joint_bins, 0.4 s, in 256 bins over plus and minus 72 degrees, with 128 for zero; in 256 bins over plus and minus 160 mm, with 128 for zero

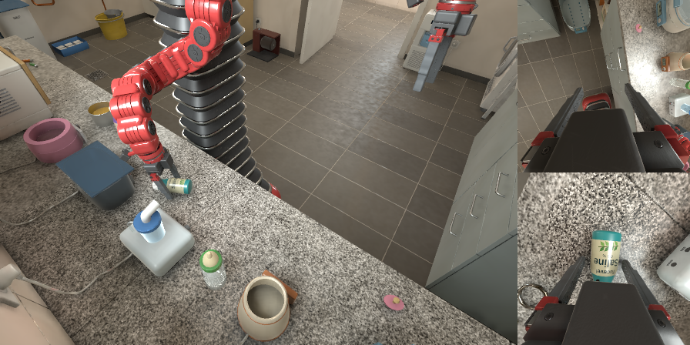R joints 74 1 30 29 75 -35 -80, 178 -477 21, 15 10 -98, 52 -85 -1, 71. L joints 17 35 -22 6 16 -37 30, 679 -65 395, 14 -18 -97, -13 -98 17, 80. Torso joints 870. Camera 705 -738 703, -38 53 -76, 79 61 3

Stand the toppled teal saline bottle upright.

127 128 128 128 128 128 128 99 128 128 128 128 128 128 128 254 128
